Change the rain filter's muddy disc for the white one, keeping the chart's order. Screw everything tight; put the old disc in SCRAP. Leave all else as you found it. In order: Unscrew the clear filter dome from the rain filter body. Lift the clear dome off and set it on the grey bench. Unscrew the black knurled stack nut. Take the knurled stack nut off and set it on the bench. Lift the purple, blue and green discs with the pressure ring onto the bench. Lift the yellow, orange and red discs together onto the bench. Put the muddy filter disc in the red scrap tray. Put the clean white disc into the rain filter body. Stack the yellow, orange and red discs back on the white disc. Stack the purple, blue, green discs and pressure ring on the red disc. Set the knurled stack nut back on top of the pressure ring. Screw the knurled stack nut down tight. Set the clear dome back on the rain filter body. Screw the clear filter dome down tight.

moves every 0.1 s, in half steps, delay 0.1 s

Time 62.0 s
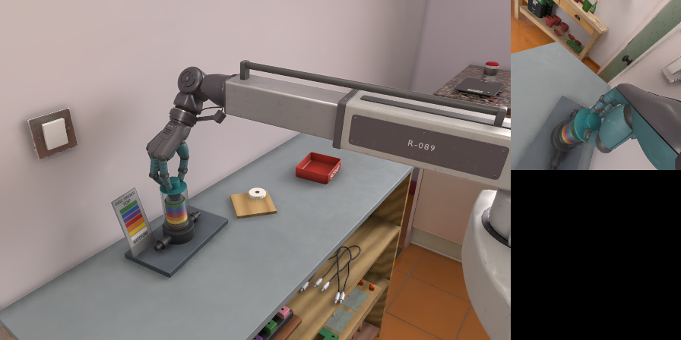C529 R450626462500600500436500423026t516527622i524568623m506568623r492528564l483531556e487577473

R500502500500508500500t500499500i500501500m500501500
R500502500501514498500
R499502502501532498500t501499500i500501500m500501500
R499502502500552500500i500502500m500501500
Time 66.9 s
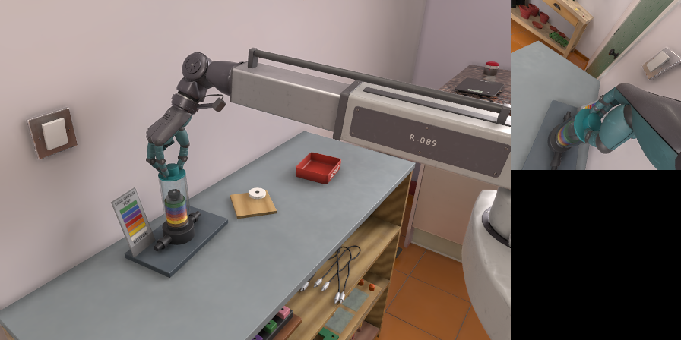C529 R450615462500600500423500437026t515526622i524567623m506567623r492528564l483531557e491570470

R497412496500506500500
R492418485500510500500
R486430469500514500500
R474458439500520500500
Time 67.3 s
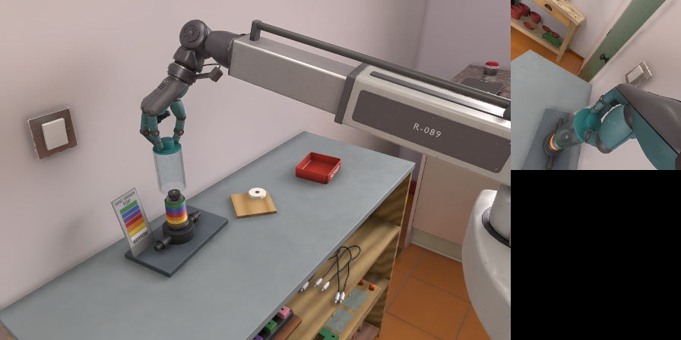C529 R449597460500600500419500442026t515526622i524567623m506567623r492528564l483531557e491554468

R465490416500522500500
R462530413500522500500
R465558421500520500500
R470574432499518502500
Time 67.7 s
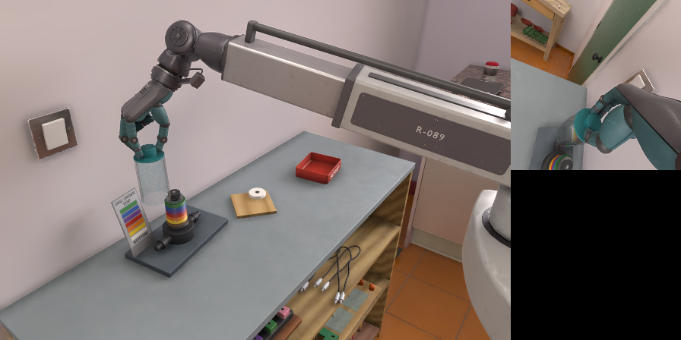C529 R442598443501600500411501455026t515526622i524567623m506567623r492528564l483531557e488552452

R473582436499516502500
R475584437499516502500
R474582439502516501500
R475582437502516501500
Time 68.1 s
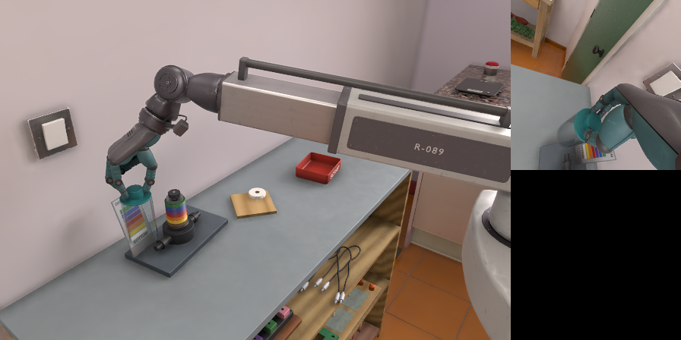C529 R436615430501600500406501466026t515526622i524567623m506567623r492528564l483531557e486566438

R476580440500516500500
R481574453499512502500
R485564466499508502500
R493548483
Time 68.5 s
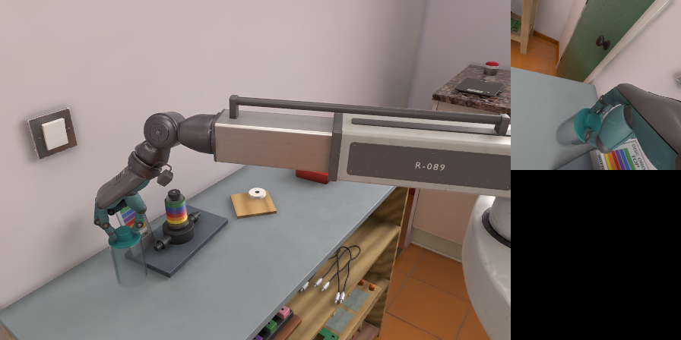C529 R432632418501600500403501476026t515526622i524567623m506567623r492528564l483531557e483580424

R498536495
R501524503
R501518503
R501510503
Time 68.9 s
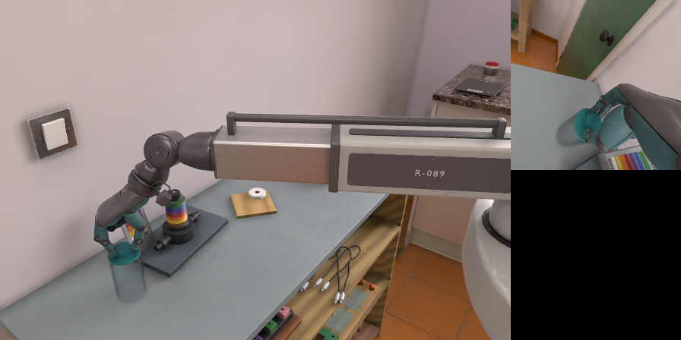C529 R431639416500600500403500477026t515526622i524567623m506567623r492528564l483531557e482588422

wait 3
Rt500509498i499496499m500495498r500500499
Rt500501500i500501500m500501500r500501500
Rt500499500r499500500
Rr500499500
Rt500499500i500501500m500501500r500500499
Rt500499500r500500499
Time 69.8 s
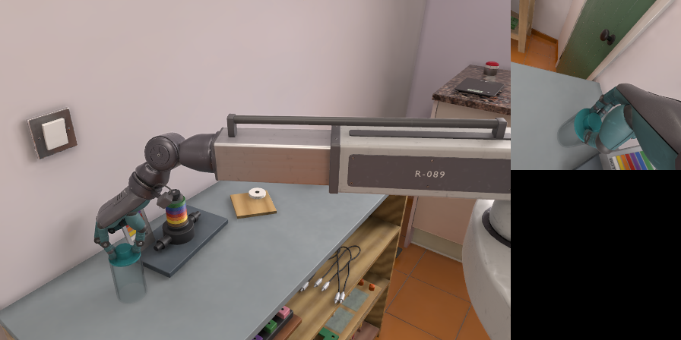C529 R431639416500600500403500477029t515524622i524569623m506569623r492528565l483531557e482589422

Rt500495500i500505500m500506500r500501500
Rt500491500i500508500m500510500r499501505l500500502
Rt500490500m500511500r499501505l500500505
Rt500492500m500508499r499502510l500500510
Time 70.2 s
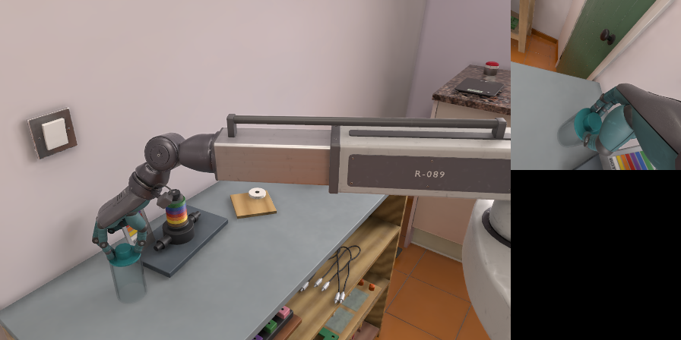C529 R431640416500600500403500477042t515519622i524575623m506576623r492529567l483531558e482589422

Rt500499500m500503499l500500506
Rt500502500i499500500m500498500r500502507l500501507
Rt500503500r500501503l500501506
Rm500497501
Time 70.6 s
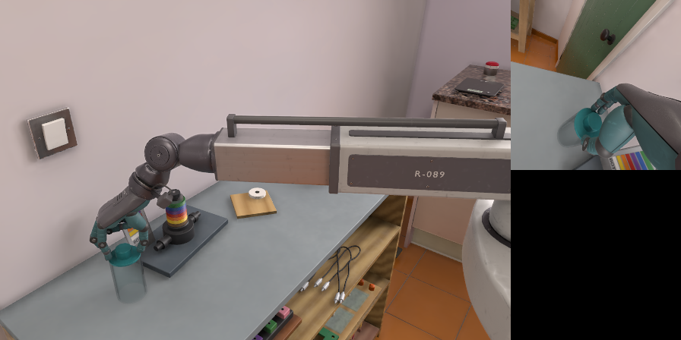C529 R431640416500600500403500477048t515516622i524577623m506580623r492531577l483532567e482589422

hold
Rt500501500m500499500
R499492502
R499476502500502500500
R501458507500510500500
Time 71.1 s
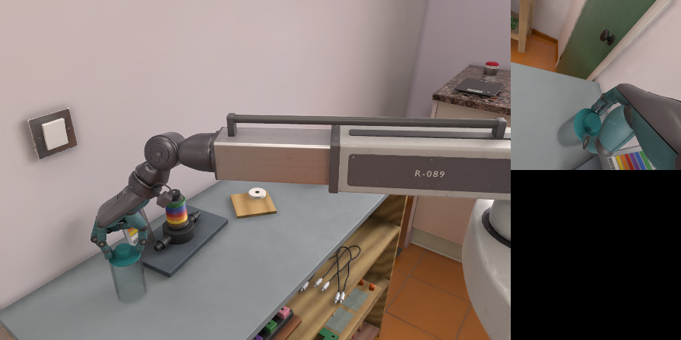C529 R431638416500600500403500477045t515517622i523577623m506578623r491532578l482532570e482588422

R506448516500522500500
R511450528500538500500
R514462536500552500500
R516474541500562500500
